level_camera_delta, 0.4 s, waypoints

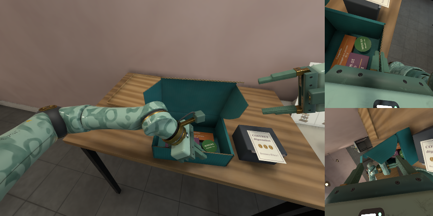R 298 227 300, -82 48 32, 41 87 -27, 92. L 128 392 210, 70 71 -9, -13 0 -99, 3. Base. Head 14 42. Camera 456, 0 67 74, 100 0 0

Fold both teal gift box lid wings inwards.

R500500500500500500500 L485501536500513499498 B500500500 E500500
